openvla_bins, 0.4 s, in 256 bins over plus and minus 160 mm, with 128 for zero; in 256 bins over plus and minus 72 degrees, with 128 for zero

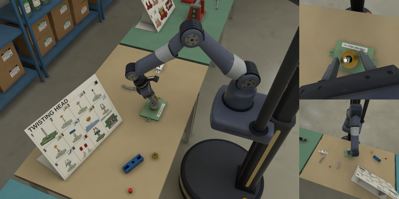R 23 -8 1462, 47 56 68, 14 71 -69, 56. Base. Camera 1152, 0 -69 -73

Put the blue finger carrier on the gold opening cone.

120 121 118 128 127 128 129 128 128 128
